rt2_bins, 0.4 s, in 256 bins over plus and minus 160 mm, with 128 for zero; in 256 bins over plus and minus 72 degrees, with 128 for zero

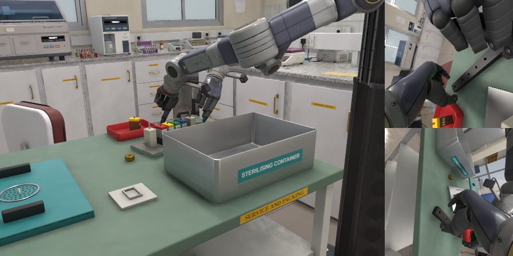R 455 -43 40, 41 5 -91, -1 100 5, 31, tips 15 15 124, 15 78 126, 6 43 74, -10 41 65, -21 39 60. L 599 -43 40, 40 -4 -91, -1 100 -5, 31, tips 15 -15 124, 16 -78 125, 7 -43 74, -10 -41 66, -22 -39 59. Base. Camera 464 1079 347, 3 -95 -30, -100 -2 -3

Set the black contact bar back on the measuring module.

0 128 129 126 128 128 128 176 128 129 128 128 126 128 128 128 128 128 128 128 128 128 128 128 128 126 128 128 127 177 128 126 128 128 129 128 128 128 128 128 128 128 128 128 128 128 128 128
